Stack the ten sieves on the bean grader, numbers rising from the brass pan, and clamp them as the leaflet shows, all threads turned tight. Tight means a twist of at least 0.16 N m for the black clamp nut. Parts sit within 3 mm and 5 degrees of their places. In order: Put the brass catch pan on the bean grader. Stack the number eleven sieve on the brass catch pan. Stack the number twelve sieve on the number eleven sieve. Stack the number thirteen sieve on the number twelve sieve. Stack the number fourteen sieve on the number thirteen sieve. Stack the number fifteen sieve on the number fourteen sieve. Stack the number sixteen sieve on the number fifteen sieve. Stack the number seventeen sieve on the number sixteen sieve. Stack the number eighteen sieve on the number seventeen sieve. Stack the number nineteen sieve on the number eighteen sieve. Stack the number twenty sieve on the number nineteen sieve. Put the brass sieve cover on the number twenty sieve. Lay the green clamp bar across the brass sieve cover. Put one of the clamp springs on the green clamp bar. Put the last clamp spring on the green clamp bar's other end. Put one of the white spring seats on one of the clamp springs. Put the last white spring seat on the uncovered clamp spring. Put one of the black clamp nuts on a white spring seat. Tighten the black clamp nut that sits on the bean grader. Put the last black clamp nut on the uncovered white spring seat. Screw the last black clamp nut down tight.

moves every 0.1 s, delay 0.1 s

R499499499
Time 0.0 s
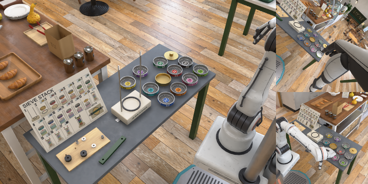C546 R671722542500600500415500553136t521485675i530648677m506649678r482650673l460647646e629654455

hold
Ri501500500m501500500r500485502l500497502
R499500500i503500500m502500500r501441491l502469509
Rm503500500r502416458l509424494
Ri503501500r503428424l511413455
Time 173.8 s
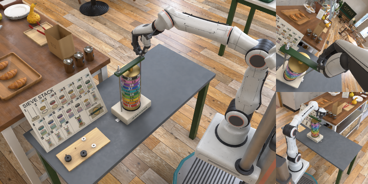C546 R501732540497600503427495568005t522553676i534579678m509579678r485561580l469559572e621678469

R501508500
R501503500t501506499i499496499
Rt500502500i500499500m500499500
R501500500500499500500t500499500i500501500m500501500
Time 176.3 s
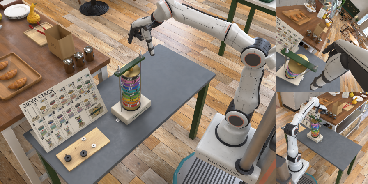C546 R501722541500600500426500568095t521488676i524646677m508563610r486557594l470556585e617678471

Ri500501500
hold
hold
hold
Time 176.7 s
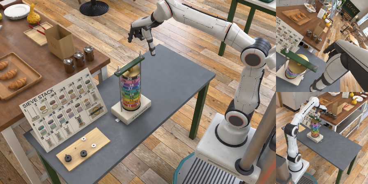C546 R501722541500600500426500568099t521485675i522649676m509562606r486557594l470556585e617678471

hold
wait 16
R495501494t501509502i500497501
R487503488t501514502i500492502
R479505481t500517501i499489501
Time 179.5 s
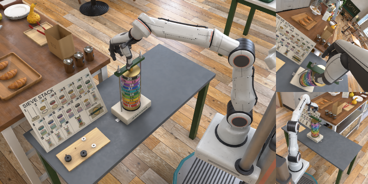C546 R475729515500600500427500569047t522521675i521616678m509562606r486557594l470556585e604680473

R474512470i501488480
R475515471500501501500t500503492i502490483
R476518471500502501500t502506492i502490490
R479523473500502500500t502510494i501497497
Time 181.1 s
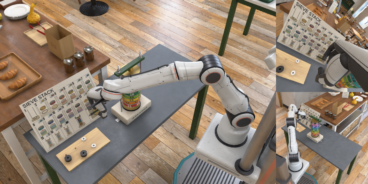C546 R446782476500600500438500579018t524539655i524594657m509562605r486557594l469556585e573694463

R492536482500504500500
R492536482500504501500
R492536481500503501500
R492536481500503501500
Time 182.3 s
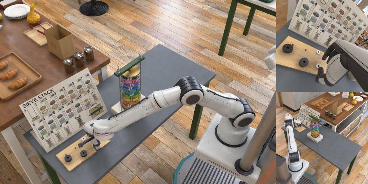C546 R438822458500600500447500585018t524539655i524595657m509562605r486557594l470556585e553714453

hold
R502507500
R502515501
R502519501
R501516501t500503500i500497500
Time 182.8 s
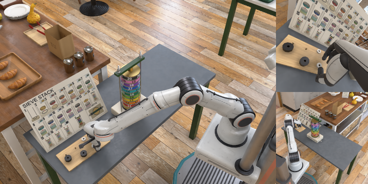C546 R439825458500600500447500585018t524539655i524595657m509562605r486557594l470556585e552715453

R502510500t500508500i501491500
Rt500501499i500499499
Rt501502499i501497499m500500499r500500498l500500499
R501500500t501503498i501496498m500500495r500500496l500500496
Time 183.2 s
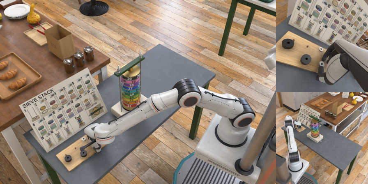C546 R439830458500600500447500585010t524544655i525590657m509562605r486557594l470556585e551717453

Rt501506498i501494498r500500496l501500496
R501498500m500500495r500500496l501501496
R501496500t500504499i500496499m500500496r500500496l501501496
R501496500m500500496r500500496
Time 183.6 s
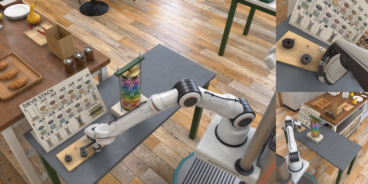C546 R439830458500600500447500585007t525546653i525587655m509562600r486557590l470556580e551717452

R501496501m500500496r500501496l500501497
R501495501t500504499i500496499m500500496r500501496l500501497
R501494500m500500496r500501496l500501497
R501493500t500502500i500498500m500501496r500501496l500501497
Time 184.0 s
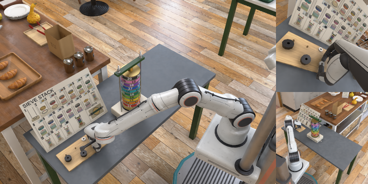C546 R439829458500600500447500585006t525547654i525586655m509562595r486558585l470558576e551717453

R501494500i500499500m500501498r499502498l500501499
Rm500501501r499502501l500500501
Rt500503499i500498500m500500503
Rr500500502l501499502
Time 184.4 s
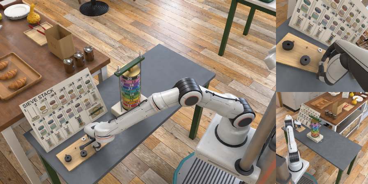C546 R439827458500600500447500585006t524547654i525586656m509563592r486559582l469559574e552716453

R501497500
R502490501
R502480502
R504467506500499500500
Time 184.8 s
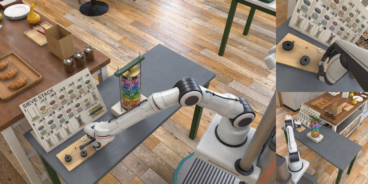C546 R439826458500600500447500585006t524547654i525586656m509563594r486559584l470558576e552715453

R507459511500498500500
R511452518500497500500m500500501
R514450523500496499500
R515449524500495499500t501503499i501497499
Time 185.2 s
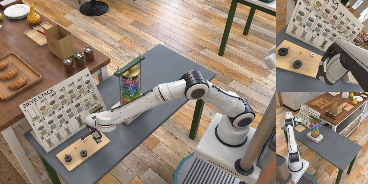C546 R441809463499600500445500583006t524547654i525586656m509563594r486559584l470558576e559706456

R515450523500496499500t501504499m500500499r500500499l500500499
R515448523500496500500t501505498i501496498m500501497r500501498l500501498
R515448522500496500500m500501496r500501497
R514448521500496499500t500506497i500495498m500501496l500501498
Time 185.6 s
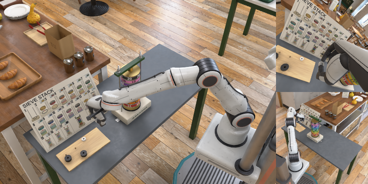C546 R447788473499600500439500579006t525547655i526586656m509563594r486559583l469558575e571695462

R514449520500496499500r499501498l500501498
R513448521500496500500t501506497r499501498
R514448521500496500500m500500499
R515449522500496499500
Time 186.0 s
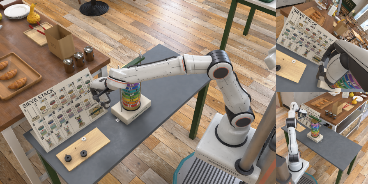C546 R452765482499600500434500575006t524547655i525586656m509564590r485561580l469559573e582688466

R516451522500497499500
R518453522500497500500
R519457521500497500500
R522459524
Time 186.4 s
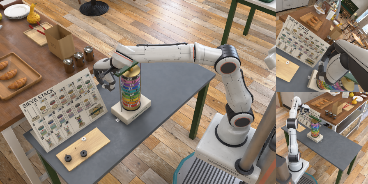C546 R458744491500600500430500572006t525547655i525586656m509564589r485561580l468559572e590685469

R525462529500498499500
R528468532500498499500
R528476533500498500500
R525488530
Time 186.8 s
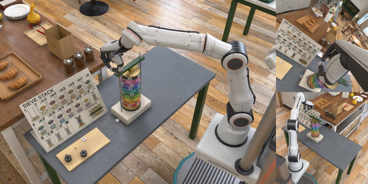C546 R468728504500600500428500569006t525547655i525586656m509564589r485561580l468559572e597682471

R521496526501499499500
R512503516
R504506507
R502505502
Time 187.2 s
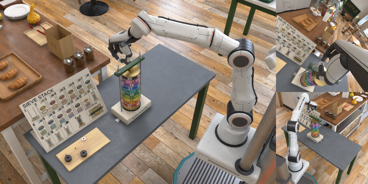C546 R476726514500600500426500568006t525547655i525586656m509564589r485561580l468559572e603681472

Rt500504498i501496498
Rt500503499i500498499m500500501r500500501l501499501
Rm500499503r500499502l501499502
R500499500m500499504r500499503l501499503
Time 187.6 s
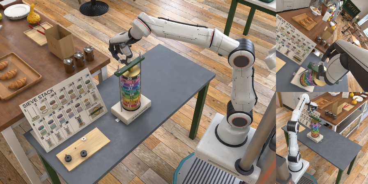C546 R476727515501600500427500568007t525547655i525586656m509564589r485561580l469559572e604680472

R498500499498500498500m500499504r500499503l501499503
R496500497496500495500
R495501496496500493500
R495501496496500493500
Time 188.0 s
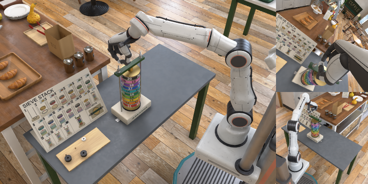C546 R475727514504600498427505568006t525547655i525586656m509562594r486559584l469558576e600681473

R497500497496500494500m500500501
R498500498497500496500t500504498i500497499m500501500
R500501499t500503498m500500499r500501499l501500499
R501503499i500498499m500500499r500500499l501500500
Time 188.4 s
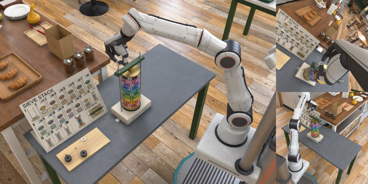C546 R474728512513599493428514568006t525547655i525586656m509563595r486559584l469558576e591684475

R502504500t500503499
R502504500m500500501r500500501
R502504501500500500500
R501504500
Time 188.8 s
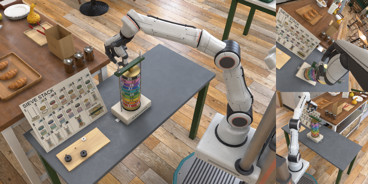C546 R474730512513599492428515568006t524547655i525586656m509563594r486559584l469558576e591684475

R501504500
R502503500
R502501500
hold
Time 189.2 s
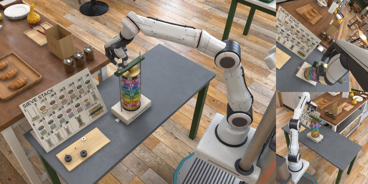C546 R474732512514599492428515568006t524547655i525586656m509563594r486560584l470558576e592684475

hold
R501502501
R502506501
R502508500
R502508500
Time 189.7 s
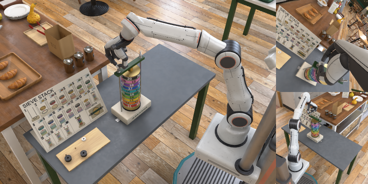C546 R474733512514599492428515567006t524547655i525586656m509563594r486560584l470558576e592684475

R501505500
R502503500t500502499
R502501500500499500500t500501500i500499500
Rt500499500i500501500
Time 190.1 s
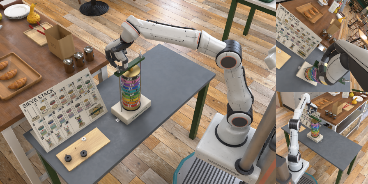C546 R474736512514599492428515568006t524547655i525586656m509563594r486560584l470558576e593684475

R501498501t500498500i500502500
R501497500500501500500t500498500i500503500
R501492499t500496500i499503500m500500501r500500501l500500501
R499488498t500498500m500499506r500498504l501498503
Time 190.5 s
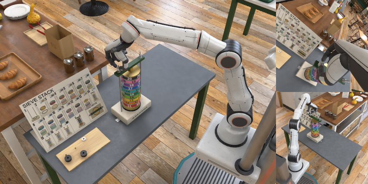C546 R474736512514599492428515567009t524546655i525588656m509563594r486560584l470558576e592684475

R494490495500499500500t500494500i499505500m500499508r500498506l501497504
R488496490499498500500m500500508r500498506l501498504
R482505484499497501500m500500503r500499504l501499503
R476512480499497501500m500500503r500500503l500500503
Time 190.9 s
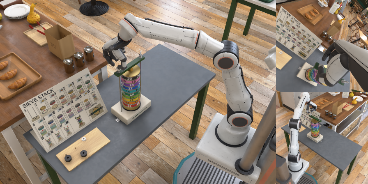C546 R471733510514599492427516567016t524540655i524593656m509562602r486557590l470555580e589685475

R473519479499496501500r500500503
R472525478500496501500l500500502
R474532479500496503500l500501502
R476538481501495504500
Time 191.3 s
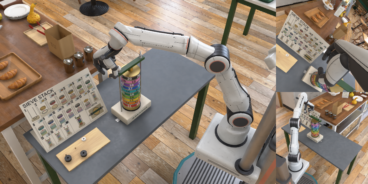C546 R459741501514599492423516562018t524539655i524594656m509561605r486557594l470555583e580689474

R481541485501495504500
R482544485501495505500
R482545484501495505500
R482545483501495505500
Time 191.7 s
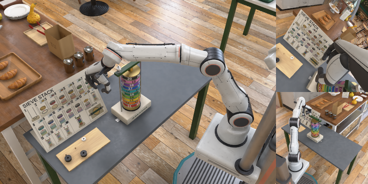C546 R449759493511599495418512556018t524539655i524594656m509561605r486557594l469556585e576692472

R481544482501495505500
R481543482502495505500
R481544482502495504500
R481544482502495504500
